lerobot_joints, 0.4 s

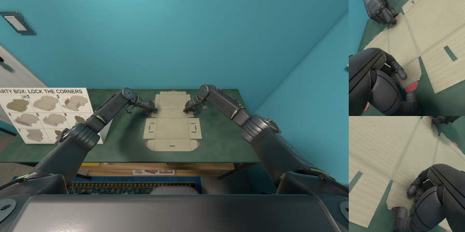R joints 55 21 -61 57 76 -68 -55, 581 -110 2, -3 -19 -98, 17 97 -20, 13, tips 14 22 91, 14 57 91, 5 37 62, -8 34 55, -18 33 50. L joints 48 27 -51 56 89 -66 -72, 580 151 1, 1 -6 -100, -17 98 -6, 13, tips 14 -21 90, 14 -58 92, 5 -37 63, -9 -34 56, -18 -33 50. Torso joints 725. Base. Head 0 54. Camera 126 0 605, 59 0 -81, 0 -100 0
{"right_j1.pos": 54.7, "right_j2.pos": 20.6, "right_j3.pos": -61.2, "right_j4.pos": 57.1, "right_j5.pos": 75.8, "right_j6.pos": -67.6, "right_j7.pos": -55.2, "right_grip.pos": 16, "right_thumb_x.pos": 14.4, "right_thumb_y.pos": 21.5, "right_thumb_z.pos": 90.8, "right_index_x.pos": 14.3, "right_index_y.pos": 57.3, "right_index_z.pos": 91.1, "right_middle_x.pos": 4.9, "right_middle_y.pos": 36.6, "right_middle_z.pos": 62.3, "right_ring_x.pos": -8.5, "right_ring_y.pos": 34.1, "right_ring_z.pos": 55.2, "right_little_x.pos": -17.6, "right_little_y.pos": 32.8, "right_little_z.pos": 50.1, "left_j1.pos": 48.3, "left_j2.pos": 27.0, "left_j3.pos": -50.8, "left_j4.pos": 56.1, "left_j5.pos": 89.4, "left_j6.pos": -65.7, "left_j7.pos": -72.3, "left_grip.pos": 16, "left_thumb_x.pos": 14.2, "left_thumb_y.pos": -21.5, "left_thumb_z.pos": 90.4, "left_index_x.pos": 14.1, "left_index_y.pos": -57.5, "left_index_z.pos": 91.7, "left_middle_x.pos": 5.4, "left_middle_y.pos": -37.0, "left_middle_z.pos": 62.5, "left_ring_x.pos": -8.6, "left_ring_y.pos": -34.3, "left_ring_z.pos": 55.6, "left_little_x.pos": -18.0, "left_little_y.pos": -32.6, "left_little_z.pos": 49.9, "t1.pos": 724.7, "forward.pos": 0.0, "left.pos": 0.0, "turn_left.pos": 0.0, "pan.pos": 0.0, "tilt.pos": 54.0}

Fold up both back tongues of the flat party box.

{"right_j1.pos": 54.6, "right_j2.pos": 20.1, "right_j3.pos": -61.5, "right_j4.pos": 56.1, "right_j5.pos": 75.6, "right_j6.pos": -67.4, "right_j7.pos": -55.5, "right_grip.pos": 21, "right_thumb_x.pos": 14.6, "right_thumb_y.pos": 21.9, "right_thumb_z.pos": 90.7, "right_index_x.pos": 12.7, "right_index_y.pos": 64.8, "right_index_z.pos": 95.6, "right_middle_x.pos": 5.5, "right_middle_y.pos": 36.1, "right_middle_z.pos": 62.9, "right_ring_x.pos": -8.6, "right_ring_y.pos": 34.2, "right_ring_z.pos": 55.0, "right_little_x.pos": -18.1, "right_little_y.pos": 32.8, "right_little_z.pos": 50.2, "left_j1.pos": 48.4, "left_j2.pos": 26.1, "left_j3.pos": -51.0, "left_j4.pos": 54.9, "left_j5.pos": 89.1, "left_j6.pos": -65.4, "left_j7.pos": -72.8, "left_grip.pos": 16, "left_thumb_x.pos": 14.9, "left_thumb_y.pos": -21.6, "left_thumb_z.pos": 91.2, "left_index_x.pos": 13.9, "left_index_y.pos": -57.7, "left_index_z.pos": 92.0, "left_middle_x.pos": 5.4, "left_middle_y.pos": -37.1, "left_middle_z.pos": 62.5, "left_ring_x.pos": -8.7, "left_ring_y.pos": -33.9, "left_ring_z.pos": 55.2, "left_little_x.pos": -18.1, "left_little_y.pos": -32.1, "left_little_z.pos": 50.5, "t1.pos": 724.3, "forward.pos": 0.1, "left.pos": 0.0, "turn_left.pos": 0.0, "pan.pos": 0.0, "tilt.pos": 53.9}
